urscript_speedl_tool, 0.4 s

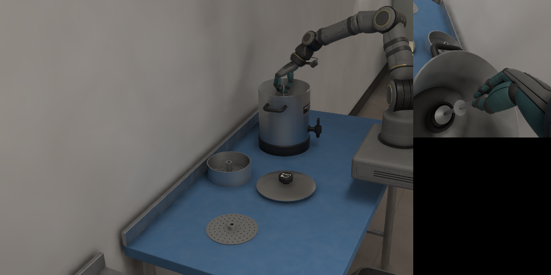R 253 769 1961, -3 100 0, -100 -3 -7, 2, tips 12 32 104, 17 46 105, 4 48 105. Base. Camera 1005, -3 44 90, 100 6 0

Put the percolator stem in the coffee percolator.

speedl(in_tool([-0.001, -0.001, 0.019, 0.00, 0.00, 0.00]), a=5)
rq_move(255)
set_thumb([0.003, 0.000, 0.000])
set_index([0.000, 0.000, 0.000])
set_middle([0.000, 0.000, 0.000])
set_base([0.000, 0.000, 0.000])
